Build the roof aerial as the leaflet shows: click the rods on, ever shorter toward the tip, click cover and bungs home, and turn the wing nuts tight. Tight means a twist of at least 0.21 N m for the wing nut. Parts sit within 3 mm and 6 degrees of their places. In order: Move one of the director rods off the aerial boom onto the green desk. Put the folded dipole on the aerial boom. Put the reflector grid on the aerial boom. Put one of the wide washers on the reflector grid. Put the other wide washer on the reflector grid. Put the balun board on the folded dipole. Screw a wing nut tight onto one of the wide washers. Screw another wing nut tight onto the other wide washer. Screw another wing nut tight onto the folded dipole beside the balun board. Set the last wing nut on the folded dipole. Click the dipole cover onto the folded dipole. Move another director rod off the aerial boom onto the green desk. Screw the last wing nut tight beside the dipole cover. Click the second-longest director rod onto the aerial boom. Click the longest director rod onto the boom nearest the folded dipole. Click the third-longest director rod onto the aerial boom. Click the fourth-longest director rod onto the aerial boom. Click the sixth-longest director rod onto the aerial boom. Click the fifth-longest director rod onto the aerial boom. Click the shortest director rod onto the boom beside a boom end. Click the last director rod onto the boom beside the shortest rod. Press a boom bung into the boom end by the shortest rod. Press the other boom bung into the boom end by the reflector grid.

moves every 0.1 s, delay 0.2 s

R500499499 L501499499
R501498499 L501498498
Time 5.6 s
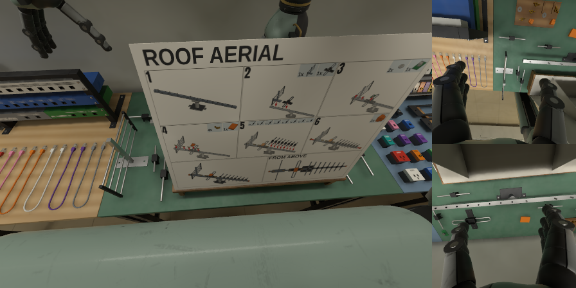C559 R539572352500600500400500492126t500425645i523574647m500574647r477574647e589491295 L409558357500600500600500506126t500576645i523426647m500426647r477426647e405488282

R501495499e498496502 L500495498e502497503
R500490498e499491502 L500490498e501491503
R500485498e499486502 L500485499e501486503
R501481498e498482502 L500481498e502483503
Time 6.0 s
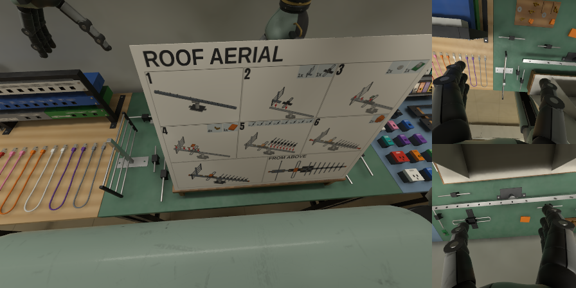C559 R539572352500600500400500492126t500425645i523574647m500574647r477574647e588491295 L409557357500600499600500506126t500576645i523426647m500426647r477426647e405489281

R501477499e497479501 L501476498e504480504
R500472499e496477501 L501472499e506478504
R500474499e497478501 L501474499e505479504
R500476499e497479501 L500477499e504479503
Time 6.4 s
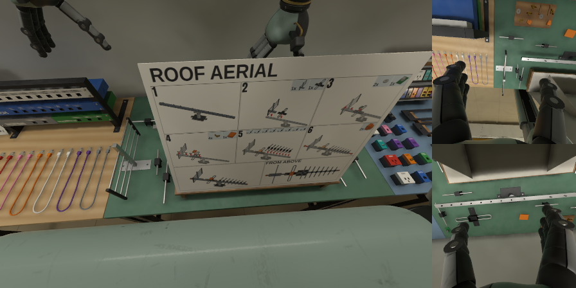C559 R539571352500600500400500492126t500425645i523574647m500574647r477574647e588492295 L409557357500600500600500506126t500576645i523426647m500426647r477426647e405489281

R500478499e498479502 L500478499e503480503
R500478499e498479502 L500478498e502480503
R500478498e498480502 L501478498e502480503
R500479498e498480502 L501479498e502481503
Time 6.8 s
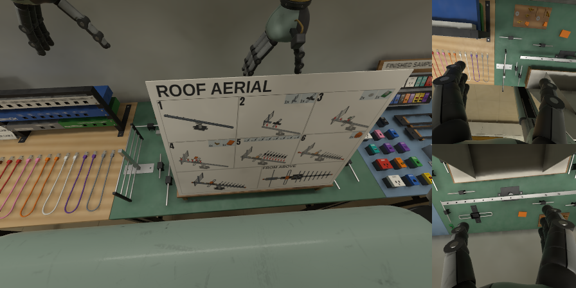C559 R539570352500600500400500492126t500425645i523574647m500574647r477574647e588491295 L409556357500600500600500506126t500576645i523426647m500426647r477426647e406489282

R501478499e498480502 L501478499e503480503
R501479499e498480502 L500479499e502481503
R500478499e498480502 L500478499e502480503
R500478498e498480502 L501478498e502480503
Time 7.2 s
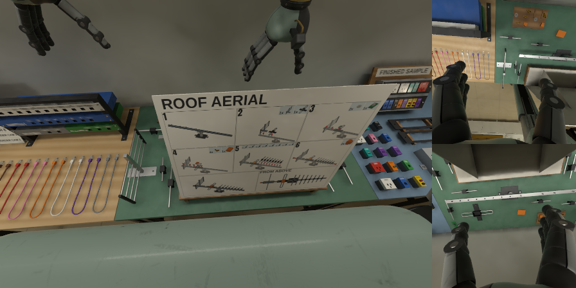C559 R539570352500600500400500492126t500425645i523574647m500574647r477574647e588491295 L409556357500600500600500506126t500576645i523426647m500426647r477426647e406489282

R500477498e498479502 L501477498e503480503
R501478498e498479502 L500478498e503480503
R501478499e498479502 L500478498e503480504
R501479499e498480502 L501479498e502481504
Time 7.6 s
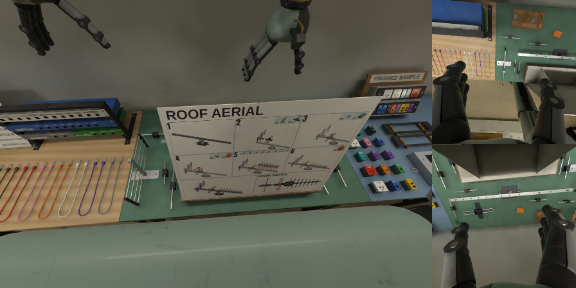C559 R539570352500600500400500492126t500425645i523574647m500574647r477574647e588491295 L409556357500600500600500506126t500576645i523426647m500426647r477426647e406489281

R500480499e498480502 L501480499e502481504
R500479499e498480502 L500479499e502481503
R500478499e497479502 L500477498e503480503
R500478498e498480502 L501478498e502481503
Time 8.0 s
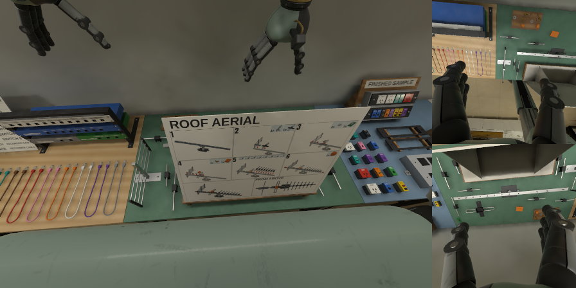C559 R539571352500600500400500492126t500425645i523574647m500574647r477574647e588491295 L409556357500600499600500506126t500576645i523426647m500426647r477426647e406489281

R500479498e498480502 L501479498e502481504
R501480498e498480503 L501481498e501481504
R501483499e499482504 L500484498e499482503
R500488499e499486504 L500488498e499486503
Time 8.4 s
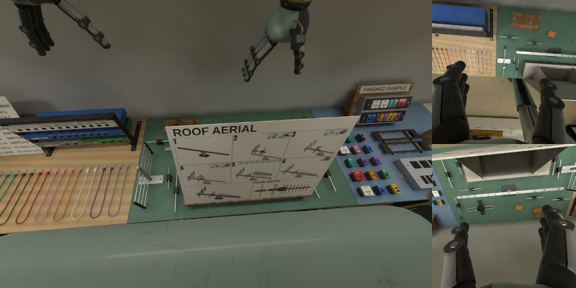C559 R539571352500600500400500492126t500425645i523574647m500574647r477574647e588491295 L409556357500600500600500506126t500576645i523426647m500426647r477426647e406489281

R500493498e498493503 L500492499e501493503
R501497498
hold
L501499498
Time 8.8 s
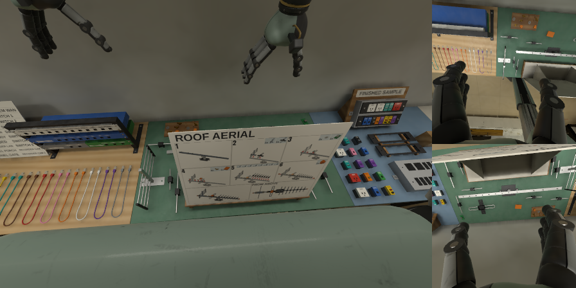C559 R539572352500600500400500492126t500425645i523574647m500574647r477574647e589491295 L409558357500600500600500506126t500576645i523426647m500426647r477426647e405488281

hold
hold
B502500503
B508501513
B518503530
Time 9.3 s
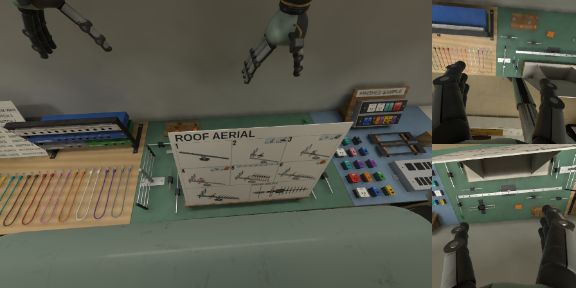C559 R539572352500600500400500492126t500425645i523574647m500574647r477574647e589491295 L409558357500600500600500506126t500576645i523426647m500426647r477426647e405488281

B528505546
B535506558
B539507564
B540508566
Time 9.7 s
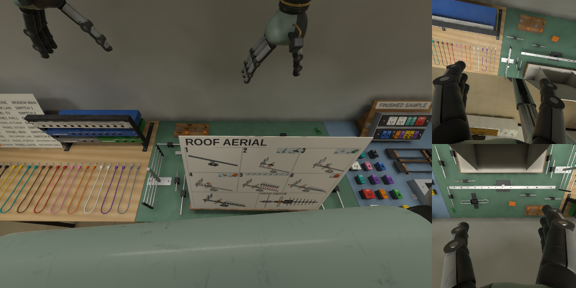C559 R539572353500600501400500492126t500425645i523574647m500574647r477574647e589491294 L409557358500600500600500506126t500576645i523426647m500426647r477426647e406489284

B537508561
B530506551
B522504538
B512502522
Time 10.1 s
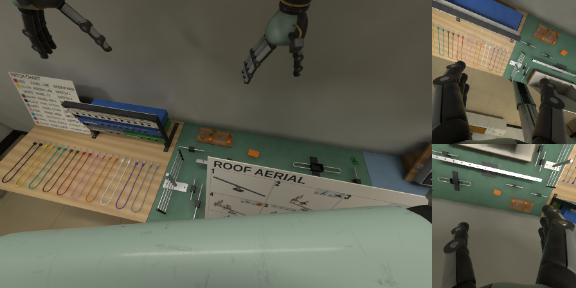C559 R539573351500600500400500492126t500425645i523574647m500574647r477574647e591491290 L409558356500600499600500506126t500576645i523426647m500426647r477426647e407488279

hold
hold
hold
hold
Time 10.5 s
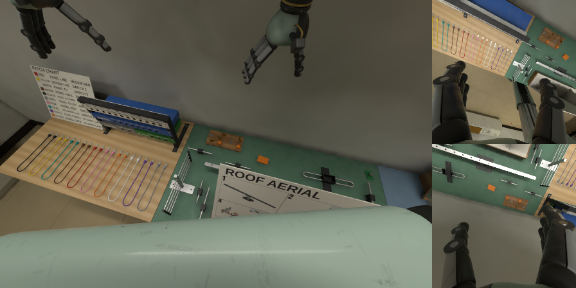C559 R540572351501600500400501492126t500425645i523574647m500574647r477574647e590491294 L409558356500600500600500506126t500576645i523426647m500426647r477426647e405488280

hold
hold
hold
hold
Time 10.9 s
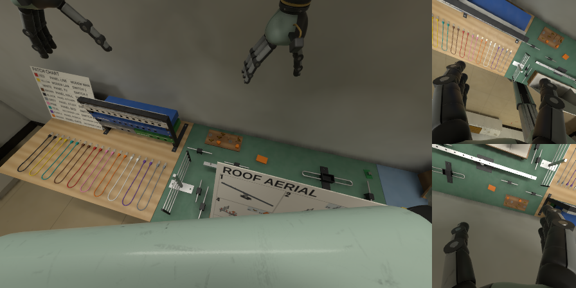C559 R539572352500600500400500492126t500425645i523574647m500574647r477574647e588491295 L409558357500600499600500506126t500576645i523426647m500426647r477426647e405488282

hold
hold
Ri500502499r500502499
Ri500510496r500510496
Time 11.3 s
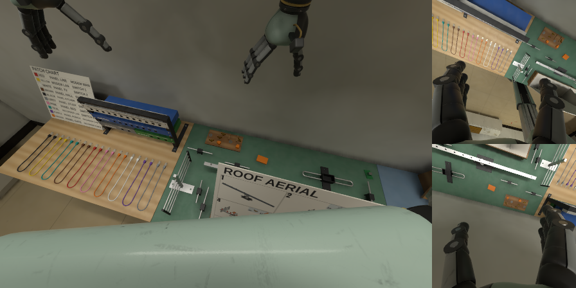C559 R539572352500600500400500492126t500425645i523574647m500574647r477574647e589491295 L409558357500600500600500506126t500576645i523426647m500426647r477426647e405488281

Ri500517491r500517491
Ri500516491r500516491 L500500499
Ri500516490r500516490
Ri500515489r500515489
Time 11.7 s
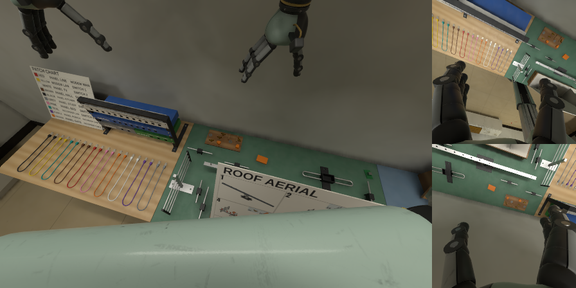C559 R539572352500600500400500492126t500425645i523585642m500574647r477585642e589491295 L409558357500600499600500506126t500576645i523426647m500426647r477426647e405488281

Rr500510492
Rr500506495
hold
R500503499t500504500m500497500
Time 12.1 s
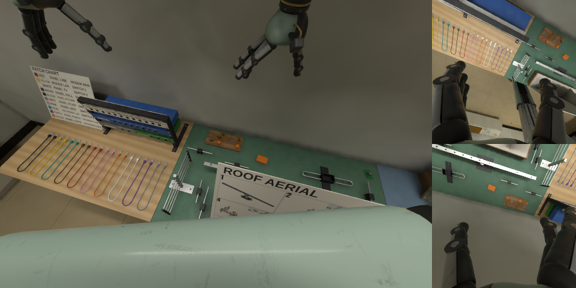C559 R539572352500600500400500492126t500424645i523601631m500574647r477600631e589491295 L409558357500600500600500506126t500576645i523426647m500426647r477426647e405488281

R499508498t500507500m500493500
R499516497t500510500m500490500
R499525497499501500500t500511500m500490500
R499533497498502500500t500510500m500490500
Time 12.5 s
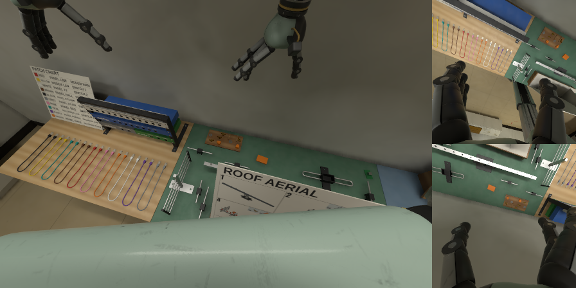C559 R539575352500600500400500492122t500429645i523602629m500569647r477603629e589492296 L409558357500600499600500506126t500576645i523426647m500426647r477426647e405488281

R498541497497503501500t500508500m500489500
R497545497495504501500t500506499m500489499e498522519
R497547497494505501500t500505499m500489499e495523520
R496548496494506501500t500506500m500489500e495526520
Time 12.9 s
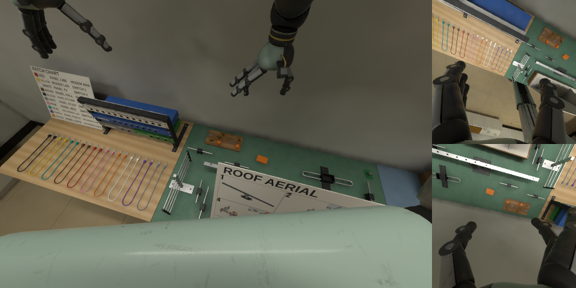C559 R538591351500600496400499496098t500440646i523602629m500556647r477603629e591499302 L409558357500600500600500506126t500576645i523426647m500426647r477426647e405488281

R496549496494506502500t500507500m500489500
R497548496494506502500t500509500m500489500e499537521
R498548496494506502500t500509500m500488500e500541520
R498549496494506502500t500509499m500488500
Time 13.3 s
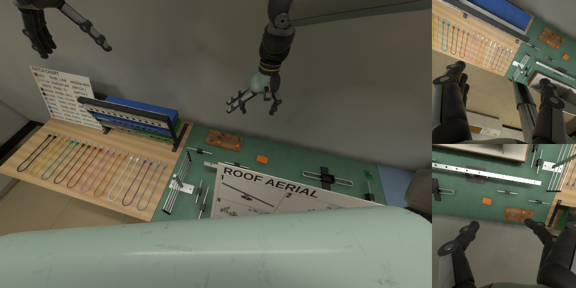C559 R536612350497599486400498505079t500446645i523602629m500543646r477603629e589510310 L409558357500600500600500506126t500576645i523426647m500426647r477426647e405488281

R497549496494506502500t500509499m500495500
R497548496495506502500t500509500m500495500
R497548496495506502500t500509500m500497500
R497548496495507503500t500510500
